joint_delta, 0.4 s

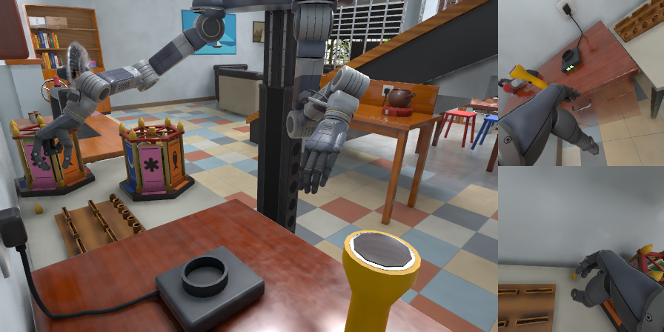R joints 35 57 -76 64 24 -58 79, 674 -231 876, 18 25 -95, 79 -61 -1, 31, tips 15 24 125, 24 70 125, 7 70 125, -10 40 66, -21 39 59. L joints 33 1 18 117 27 -92 -43, 350 379 893, 0 0 -100, -100 0 0, 96, tips 15 12 123, 21 -106 124, 4 -106 125, -13 -107 122, -28 -104 102. Torso joints 622. Base. Camera 969 647 1181, -74 -56 -37, -60 80 1

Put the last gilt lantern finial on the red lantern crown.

R403482537285436629625501t500501500m500500500r500500500l500500500 L500501500501500498500500 B500500500
